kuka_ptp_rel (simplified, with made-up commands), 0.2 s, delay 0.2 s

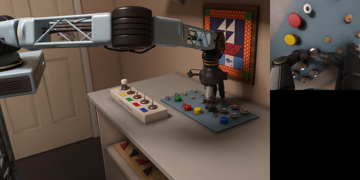R joints 35 87 73 77 -83 74 -13, 858 4 20, 0 0 -100, 59 80 0, 24, tips 0 -27 157, 30 112 168, 0 20 159, -30 112 168. Torso joints 570. Base. Camera 351 -1066 541, 15 93 -35, 98 -19 -8

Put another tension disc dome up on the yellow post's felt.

PTP_REL {A1 0.66, A2 -1.42, A3 1.25, A4 1.74, A5 0.65, A6 1.32, A7 1.43}
GRIP(8.7)
SET_middle({middle_x 0.0, middle_y -1.0, middle_z 0.1})
